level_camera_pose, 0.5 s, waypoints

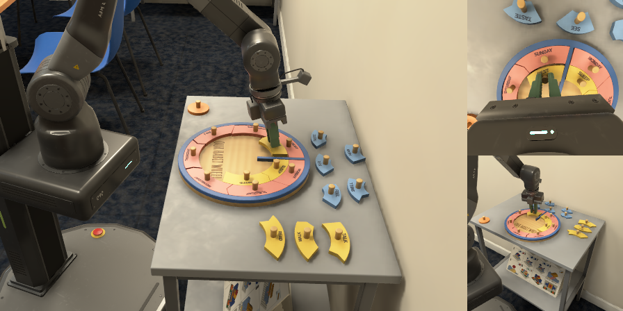R 105 637 949, 19 98 5, 24 0 -97, 12. Camera 681, 1 59 81, 100 -2 0
R526659487519598505524500403012

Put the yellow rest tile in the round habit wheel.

R527661487519598504522500402008
